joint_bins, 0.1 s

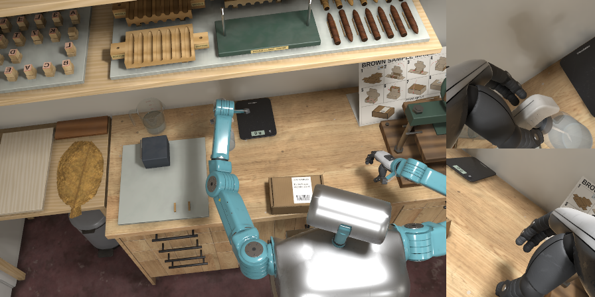R joints 41 76 -35 141 59 -67 59, 397 -244 186, 5 21 -98, 99 10 7, 60, tips 15 9 124, 21 84 126, 4 84 126. L joints 79 19 -35 48 28 -78 22, 702 295 212, 0 0 -100, -98 -21 0, 51, tips 15 -14 124, 22 -80 125, 4 -79 125. Torso joints 383. Base. Camera -375 265 1676, 54 3 -84, -8 -99 -8

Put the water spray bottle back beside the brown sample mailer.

128 128 128 128 128 128 128 159 128 128 128 128 128 128 128 128 128 128 128 128 128 128 128 128 128 128 126 128 128 130 128 128 130 128 128 128 128 128
